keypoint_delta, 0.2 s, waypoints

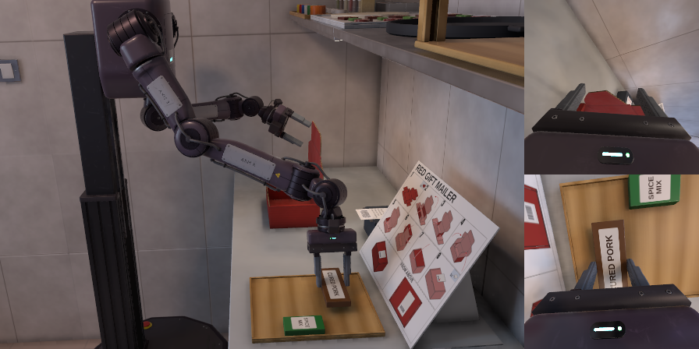R 150 637 1059, 1 96 -28, -100 0 -4, 54. L 134 459 1761, 85 44 -28, 24 -80 -54, 95. Base. Camera 680, -1 33 95, 100 3 0

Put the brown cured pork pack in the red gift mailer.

R500472500492501501506500501 L499500501500499500500499500 B500500500
